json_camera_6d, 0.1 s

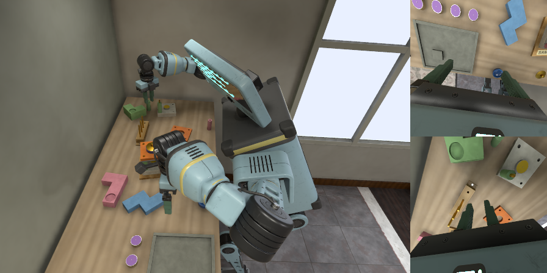R -301 -195 1345, -6 77 64, 68 -43 59, 26. L -108 184 799, -7 77 64, 5 -64 77, 110. Base. Camera 1717, 7 -77 -64
{"right": {"position": [-0.301, -0.195, 1.345], "rotation": [-0.728, -0.473, 0.496, 0.682, -0.432, 0.590], "gripper": 0.026}, "left": {"position": [-0.108, 0.184, 0.799], "rotation": [-0.996, -0.087, -0.002, 0.054, -0.637, 0.769], "gripper": 0.110}, "base": [0.000, 0.000, 0.000]}

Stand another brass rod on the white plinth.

{"right": {"position": [-0.321, -0.162, 1.312], "rotation": [-0.728, -0.478, 0.491, 0.682, -0.430, 0.592], "gripper": 0.026}, "left": {"position": [-0.108, 0.184, 0.799], "rotation": [-0.996, -0.087, -0.002, 0.054, -0.638, 0.768], "gripper": 0.110}, "base": [0.000, 0.000, 0.000]}
